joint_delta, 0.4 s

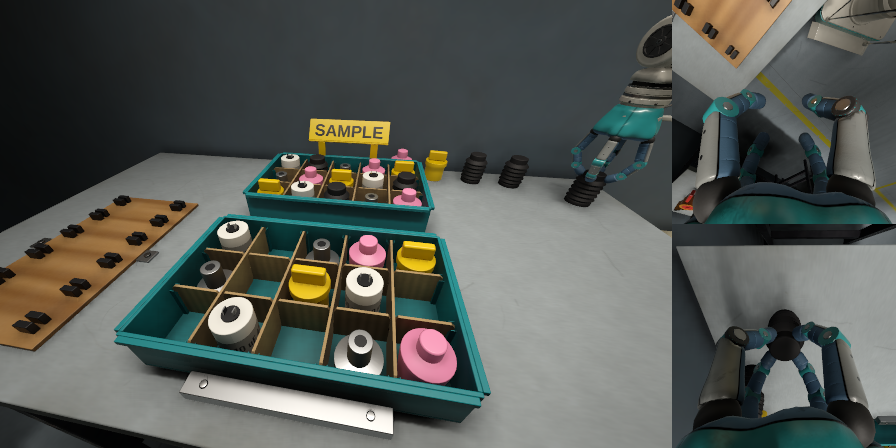R joints 49 87 -80 61 111 -64 -123, 374 -693 67, -1 0 -100, -22 98 0, 28, tips 0 -20 122, 21 0 122, 0 22 122, -21 0 122. L joints 74 86 -74 118 -84 80 -72, 391 365 198, 1 0 -100, -50 -87 0, 56, tips 0 35 123, 35 0 123, 0 -34 123, -35 0 123. Torso joints 524. Base. Head -23 37. Camera 156 -34 282, 74 -31 -60, -39 -92 0

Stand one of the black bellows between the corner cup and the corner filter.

R524559509617471485577485t500509496i487500495m500487495r512500495 L500501500500500499499501t500500500i500500500m500500500r500500500 B500500500
